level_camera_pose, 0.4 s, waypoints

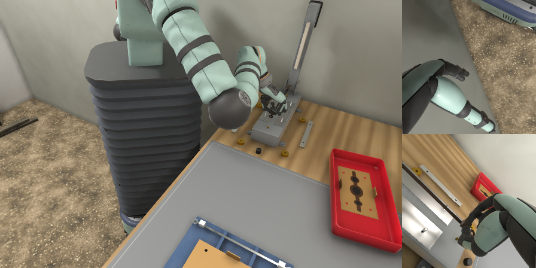R 253 506 719, 1 100 3, 89 0 -46, 0, tips 14 30 91, 16 50 92, 4 34 54. L -321 866 1252, -72 67 18, -69 -71 -13, 81, tips 13 10 103, 18 -89 104, 3 -89 105. Base. Camera 1366, 2 64 77, 100 -3 0
R563626430501600503589500454000t500500500i500500500m500500500 L420717563428567518431429487081t500500500i500500500m500500500 B500500500

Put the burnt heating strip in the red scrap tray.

R580626398501600503591501459000t505528475i507471472 L420716563
